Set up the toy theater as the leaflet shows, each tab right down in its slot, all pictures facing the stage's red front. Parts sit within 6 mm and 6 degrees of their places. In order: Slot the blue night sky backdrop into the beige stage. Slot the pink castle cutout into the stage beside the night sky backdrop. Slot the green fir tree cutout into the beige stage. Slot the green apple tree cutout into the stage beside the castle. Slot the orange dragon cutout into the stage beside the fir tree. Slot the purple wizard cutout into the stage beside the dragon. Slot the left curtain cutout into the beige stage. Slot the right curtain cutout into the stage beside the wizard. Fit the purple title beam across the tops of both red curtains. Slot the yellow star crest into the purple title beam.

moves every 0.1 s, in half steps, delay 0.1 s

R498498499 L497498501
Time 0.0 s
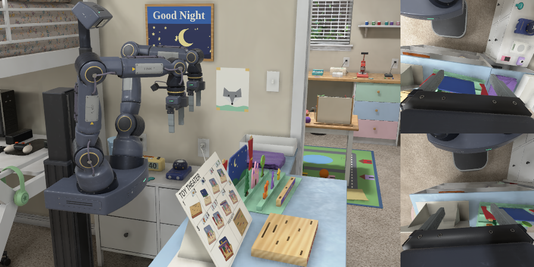C516 R474614665500600500525500597110e404551630 L491613749500600500525500597110e419553779

R497494501 L498492499
R497480501e500482500 L498480499e500482500
R496462500e498464499 L496462498e500464500
R496450498e498454499 L496452500e500454500
R496452498e500456500 L496450500e500456500
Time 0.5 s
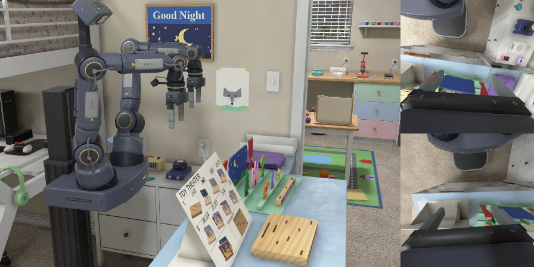C516 R474607665500600500525500597110e404546630 L491606749500600500525500597110e419547779

R498458499e500456500 L498458499e500456500
R497472501e500464500 L498472499e500464500
hold
hold
hold
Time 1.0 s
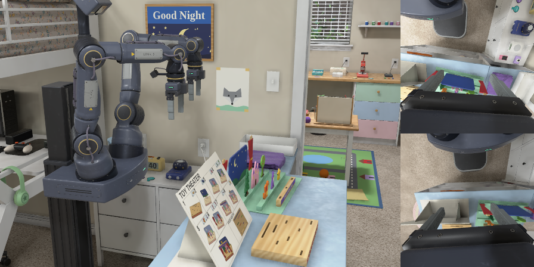C516 R474601665500600500525500597110e404539630 L491601749500600500525500597110e419540779

hold
hold
B500500501
B500499506
B501497515
B501495524
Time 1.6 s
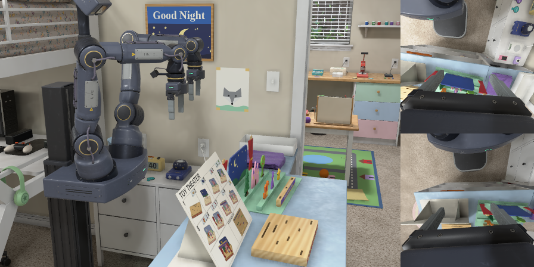C516 R475601666500600500523500597110e405539630 L490600751500600500523500597110e417540779

B501493532
B501491539
B502490546
B503488555
B503487560
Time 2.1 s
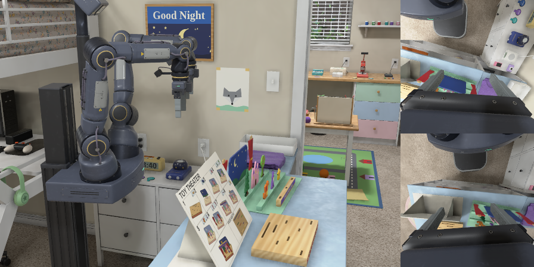C516 R479601673500600500511500599110e413539629 L483600759500600500511500599110e409540778

B503486566
B504485571
B504484577
B504483581
B504482585
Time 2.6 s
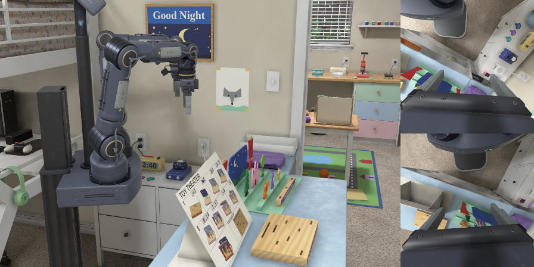C516 R485601691500600500482500598110e435539630 L465600775500600500482500598110e386540772

B505482585
B505481588
B505481588
B505481588
B505483584
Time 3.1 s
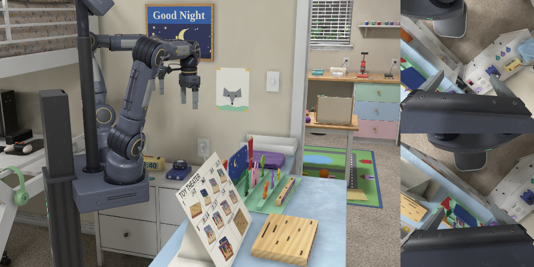C516 R485601709500600500456500590110e453539636 L443600784500600500456500590110e370540761

B504483583
B504483581
B504483577
B504484573
B503486567
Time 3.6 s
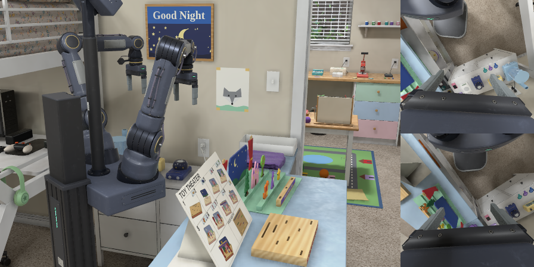C516 R480601729500600500430500571110e473539651 L416600787500600500430500571110e353540741

B503487563
B503488556
B502490549
B502492541
B501493534
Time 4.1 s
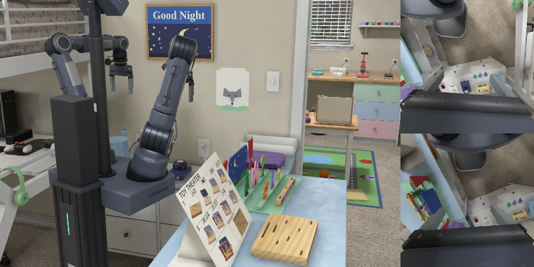C516 R474601740500600500418500558110e481539661 L401600785500600500418500558110e348540729

B501494525
B501496517
B501498508
hold
hold
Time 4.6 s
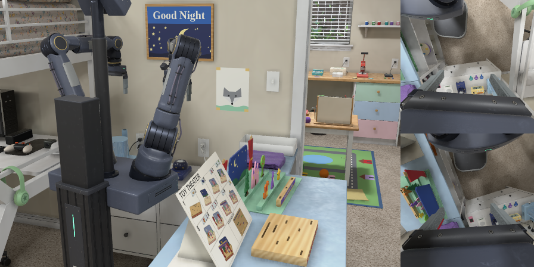C516 R471601744500600500415500552110e484539666 L395600784500600500415500552110e346540723

hold
R519510493
R541522493
R565536489
R580544486500498500500
R588552483500496500500
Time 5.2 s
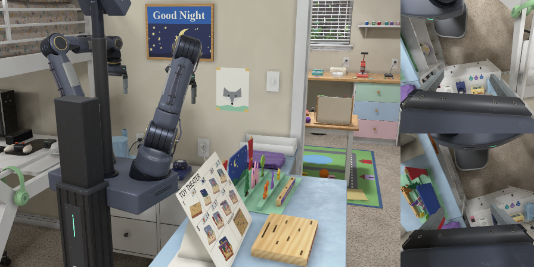C516 R481607742500600500415500552110e486539664 L395600784500600500415500552110e346540723

R591556482500494500500
R589556481501492498500
R588556478501490498500
R587558476501490498500
R586556473500492500500
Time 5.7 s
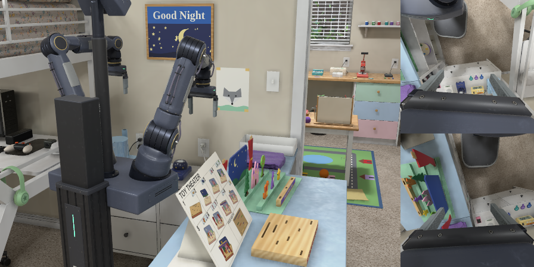C516 R504621738500600500411500546110e490541664 L395600784500600500415500552110e346540723

R585556470500492500500
R584556469501492498500
R585558466
R583554467501498498500
R575546469
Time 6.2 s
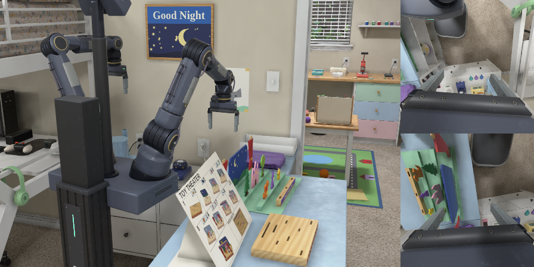C516 R524635731500600500409500540110e495543667 L395600784500600500415500552110e346540723

R561538474
R541526484
R523516489
R512506493
R507502495
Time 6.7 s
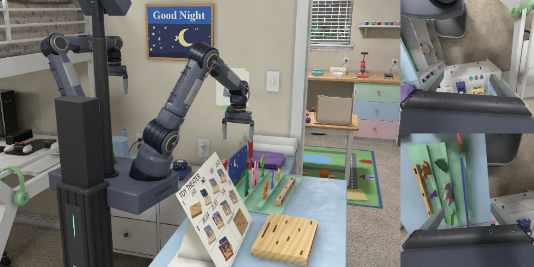C516 R539644726500600500408500540110e500546670 L396600784500600500415500552110e346540723

R504500497500500500500
R501500498
hold
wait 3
R497498496
hold
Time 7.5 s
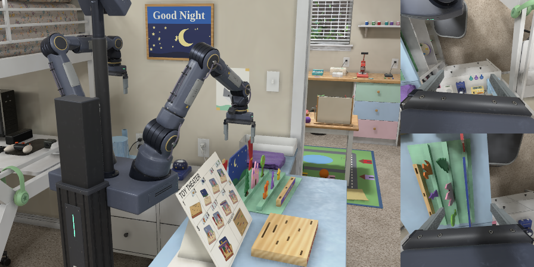C516 R540645725500600500408500540110e501546670 L396600784500600500415500552110e346540723

hold
R498498499
hold
R498502499500500500460
R498518499500500500460
R498538499502500501460
R499556497
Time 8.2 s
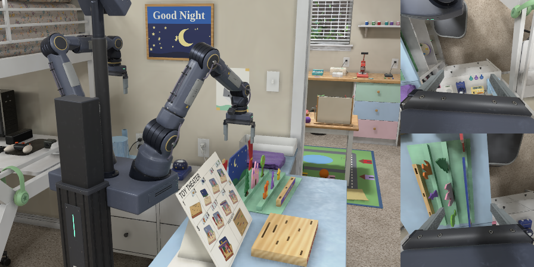C516 R539647725500600500408500540110e502547671 L395600784500600500415500552110e346540723

R497566496
R496562498500500500460
R498554499500500500460
R498540499500500500460
R498526499501500498467
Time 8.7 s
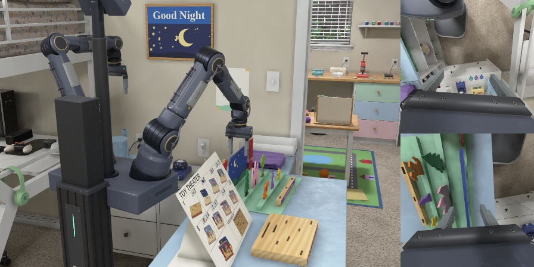C516 R539663725499600500408499540045e507552678 L396600784500600500415500552110e346540723

R498514499
R499506497
R499502497
hold
hold
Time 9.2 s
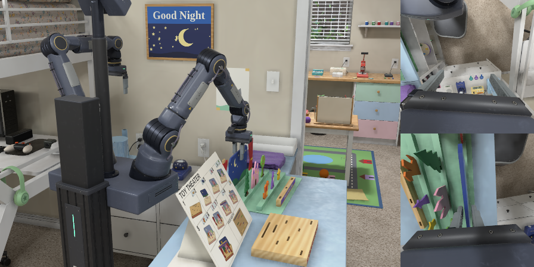C516 R539666725500600500408500540020e508553679 L395600784500600500415500552110e346540723

R500498500500500500480
hold
hold
hold
hold
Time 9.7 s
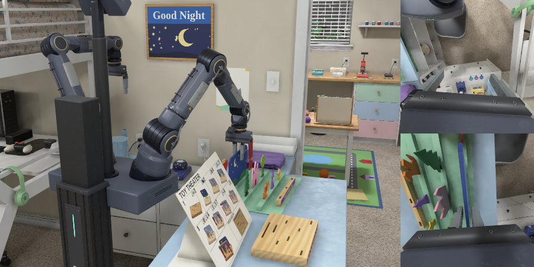C516 R539666725500600500408500540017e508553679 L396600784500600500415500552110e346540723

hold
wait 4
R499476497
R499450497
R502418496
R506400496
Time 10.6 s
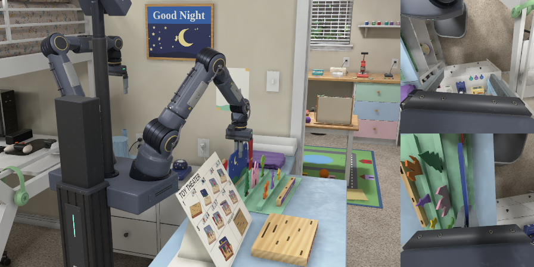C516 R540662725500600500408500540006e506551676 L396600784500600500415500552110e346540723

R520390492
R531390486
R547400476
R560410467
R574428453500498500500
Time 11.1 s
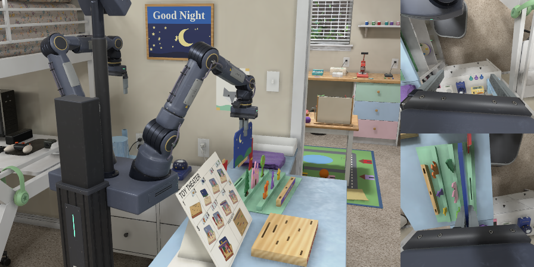C516 R546635723500600500408500540006e500546667 L395600784500600500415500552110e346540723

R580450441
R580472426
R574488416
R563502406
R551512400500498500500
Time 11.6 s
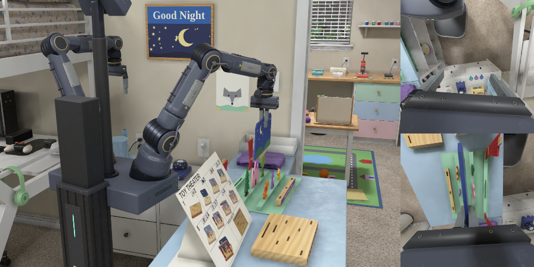C516 R566624706499600500408499539006e503547664 L396600784500600500415500552110e346540723

R538518389
R527522389
R516524390
R509526389499498497500
R501528387
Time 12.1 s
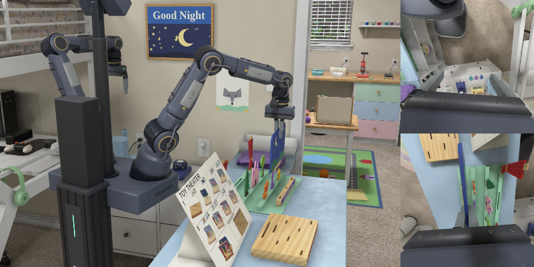C516 R576630677499600501408499538006e504548656 L396600784500600500415500552110e346540723

R497528387
R490528387500500500500
R484530390
R478528389
R473528391
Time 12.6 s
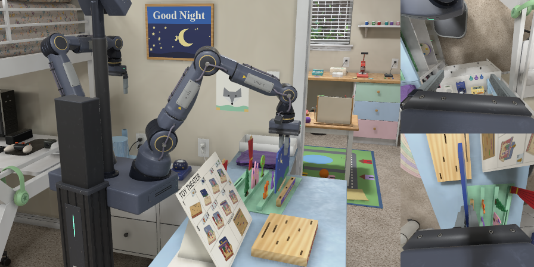C516 R574638648500600501407500537006e503548650 L396600784500600500415500552110e346540723

R463526393
R457526397500498500500
R447524399
R441526405
R443532421
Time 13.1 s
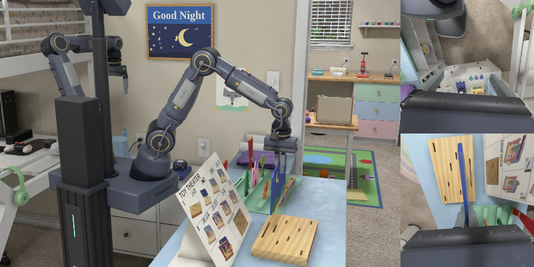C516 R566645623500600501407500536006e502548646 L396600784500600500415500552110e346540723

R446540436
R463540462
R481532484
R493520497
R496512500
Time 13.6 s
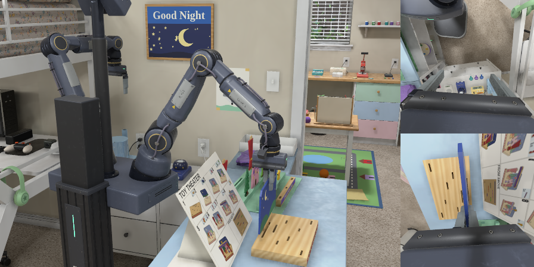C516 R555655610500600501407500536006e502549643 L396600784500600500415500552110e346540723

R498504499
hold
R500498500
hold
hold
hold
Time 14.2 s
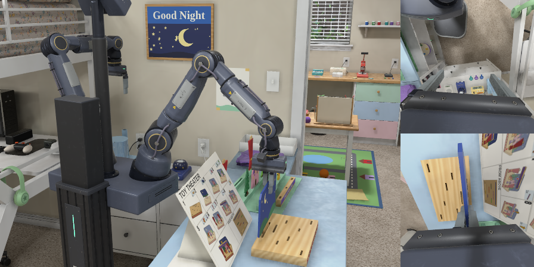C516 R555657610500600501407500536006e504549643 L396600784500600500415500552110e346540723

hold
hold
R497498501
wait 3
R497500501
R497504501
R496508500
R496510498
R496510498
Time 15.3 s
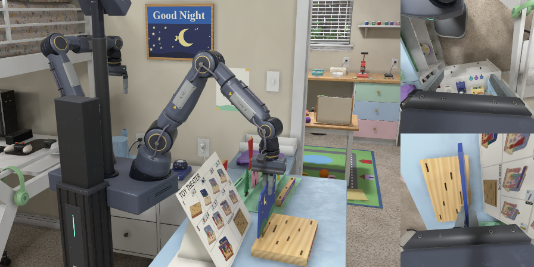C516 R555659610500600501407500536006e504550643 L396600784500600500415500552110e346540723

R498510499
R498510499
R498510499
R497510501
R497510501
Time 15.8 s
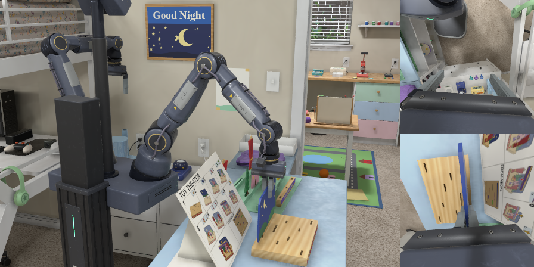C516 R555662610500600501407500536006e506551642 L396600784500600500415500552110e346540723

R497510501
R497510501
R497510501
R498508499
R498504499
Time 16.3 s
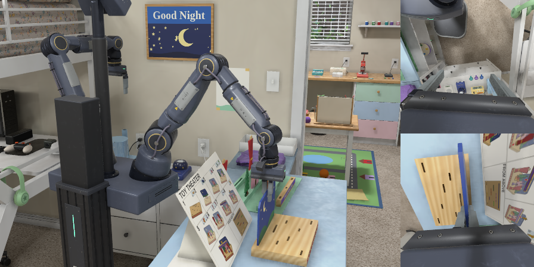C516 R555664610500600500407500536006e507552642 L396600784500600500415500552110e346540723

hold
hold
R498498499
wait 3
R498500499500500500510
R498500499500500500508
hold
hold
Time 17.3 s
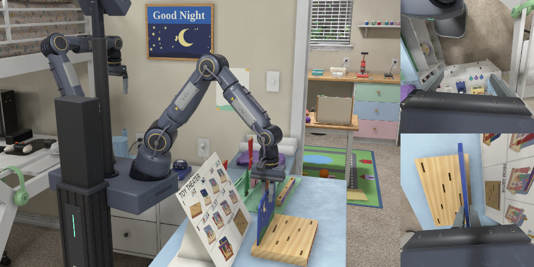C516 R555665610500600500407500536014e508552642 L396600784500600500415500552110e346540723

R498496499
R497478501
R499458502
R506444510
R513440520
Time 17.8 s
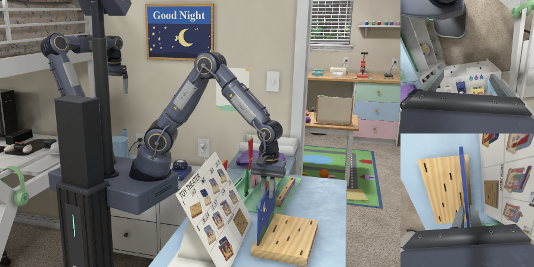C516 R555659610500600500407500536014e505551643 L396600784500600500415500552110e346540723

R527448544
R543458567
R548472590
R541482600500500500503
R530488608500502500500
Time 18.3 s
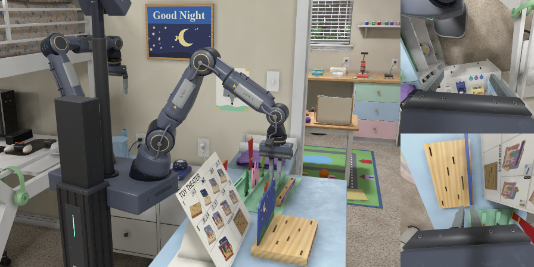C516 R564649626500600500407500536014e501547646 L396600784500600500415500552110e346540723

R518490609500502500504
R508492608
R498492610500502500500
R491494611
R487496609
